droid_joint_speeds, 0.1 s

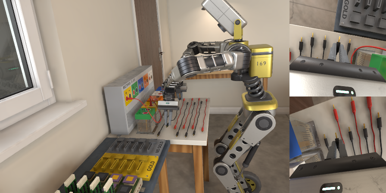R joints 94 28 -121 100 80 -82 -14, 423 -195 56, 2 -38 -92, -100 2 -3, 10. L joints 96 45 -122 107 73 -83 -27, 416 291 69, 4 41 -91, 100 -5 2, 11. Torso joints 370. Base. Camera 144 1418 579, 31 -91 -29, -95 -29 -11

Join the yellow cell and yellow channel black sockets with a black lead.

[0.21, 0.22, 0.32, 0.40, 0.05, 0.11, 0.47, 1.00, 0.38, 0.26, 0.17, 0.43, 0.01, -0.11, -0.50, 1.00, -0.001, 0.000, 0.000, 0.00]
